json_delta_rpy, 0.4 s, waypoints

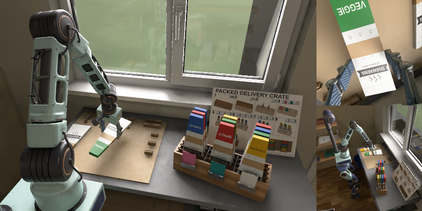R 484 38 104, 26 18 -95, 14 96 23, 75. Base. Camera -342 -384 846, 82 18 -55, 21 -98 -1

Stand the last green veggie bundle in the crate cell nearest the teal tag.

{"arm": {"position": {"x": -38.8, "y": -52.5, "z": 50.8}, "rotation": {"roll": 18.6, "pitch": 5.9, "yaw": -16.9}, "grip": 0.52}, "base": {"forward": -0.1, "left": 0.1, "turn_left": 0.0}}
